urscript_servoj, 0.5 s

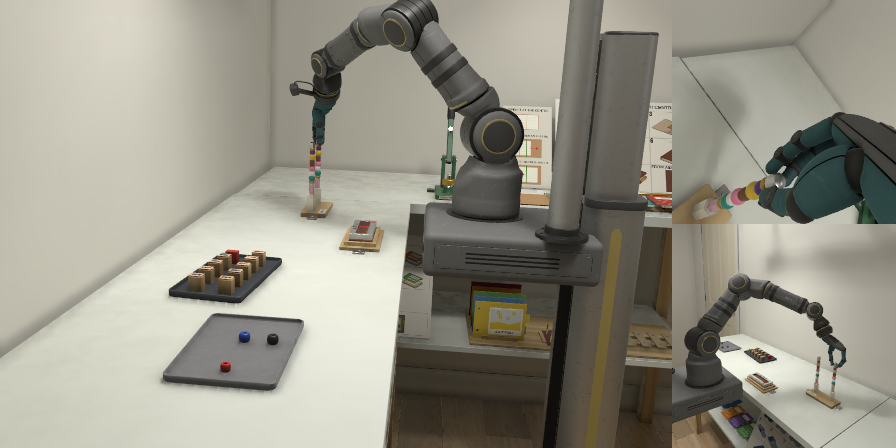R joints -11 35 -59 93 10 39 37, 444 -334 971, -1 2 -100, 19 -98 -2, 11, tips 12 28 105, 20 52 105, 4 52 105. Torso joints 517. Base. Camera 181 1403 1174, 12 -97 -23, -99 -13 3
servoj([-0.1849, 0.6178, -1.0354, 1.6314, 0.1723, 0.6743, 0.6464])
rq_move(220)
set_thumb([0.012, 0.028, 0.105])
set_index([0.020, 0.052, 0.105])
set_middle([0.004, 0.052, 0.105])
set_torso([0.517])
set_base([0.000, 0.000, 0.0000])

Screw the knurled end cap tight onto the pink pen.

servoj([0.6905, 0.4042, -0.2097, 1.6211, 0.7195, 0.7094, -1.1015])
rq_move(204)
set_thumb([0.012, 0.025, 0.105])
set_index([0.020, 0.054, 0.105])
set_middle([0.005, 0.053, 0.105])
set_base([0.000, 0.000, 0.0002])
